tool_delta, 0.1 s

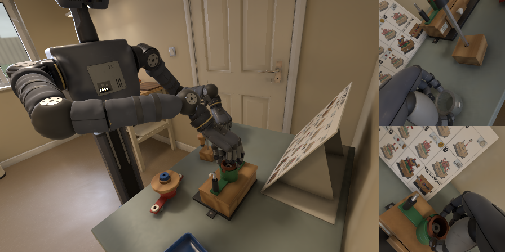R 73 358 456, 0 100 -1, 90 0 -44, 26, tips 15 19 125, 15 76 125, 6 43 74, -10 40 66, -21 39 59. L 93 444 773, 0 100 0, -34 0 94, 26, tips 15 -18 124, 15 -73 125, 6 -44 71, -10 -40 63, -21 -39 57. Camera 483, -6 43 90, 99 13 0

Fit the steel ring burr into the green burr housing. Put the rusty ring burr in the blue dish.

R500501501500500500484t501510498i501489498m500500497r500500497l501500497 L500500500500500500485t501489498i501511498m500500498r500500498l500500498
